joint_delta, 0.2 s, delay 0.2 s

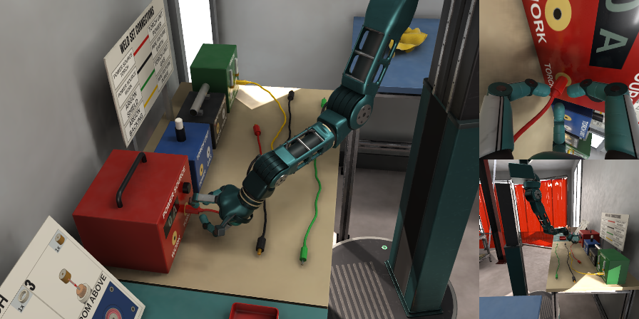R joints -34 21 66 -19 -58 90, 598 169 56, 78 -46 -42, 6 -61 79, 30, tips 0 -24 137, 19 11 136, -20 11 136. Torso joints 789. Base. Camera 540 1100 943, -4 -78 -62, -99 10 -5

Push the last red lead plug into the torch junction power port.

R493428702511405572508t500497500i504502500m496502500 B500500501
